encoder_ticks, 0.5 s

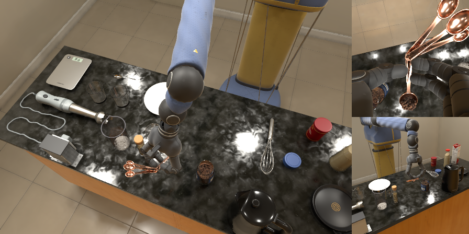R joints 97 8 -112 28 -71 9 -141, 1167 -246 210, 30 -11 -95, -29 -96 2, 4, tips 0 -16 159, 15 11 160, -15 10 161. Torso joints 872. Camera 1410 -52 1032, -46 -22 -86, -37 93 -4
3146,2142,772,2361,1241,2150,448,4,0,-16,159,15,11,160,-15,10,161,872

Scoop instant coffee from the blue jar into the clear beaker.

3157,2197,769,2377,1225,2117,503,0,0,-13,158,15,6,158,-15,8,159,871
